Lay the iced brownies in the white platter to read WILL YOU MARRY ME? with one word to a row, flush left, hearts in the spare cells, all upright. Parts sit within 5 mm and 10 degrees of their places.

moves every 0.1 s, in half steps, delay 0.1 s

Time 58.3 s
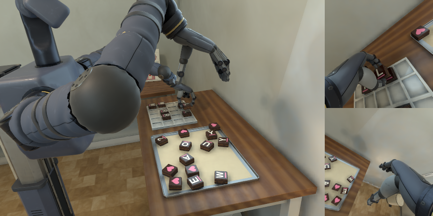C524 R520549401500600500600500506096t515488623i521606624m504606625r487607622l472604602e478529326 L519633553500600500402500481038t516480624i524427625m507427625r490459561l478460555e423558569

L491506551
L495504528502502500500
L498500510
L500500502
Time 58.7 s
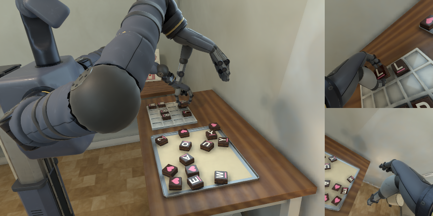C524 R520549402500600500600500506096t515488623i521606624m504606625r487607622l472604602e478529326 L517634563500600500401500484038t516480624i524427625m507427625r490459561l478460555e418559569

hold
Lt499497499
L500502498
L500516500500504500500
L500530500
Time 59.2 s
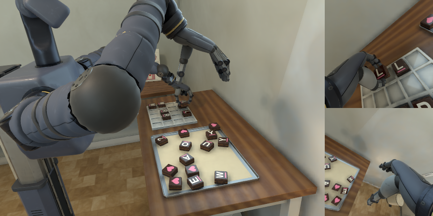C524 R520549401500600500600500506096t515488623i521606624m504606625r487607622l472604602e478529326 L517634563500600500401500484038t515480624i524427625m507427625r490459561l478460555e418559569

L500538500500502500500
L500538500
L498528500t500499500i500501500m500501500
L498512500t500501500i500499500m500499500
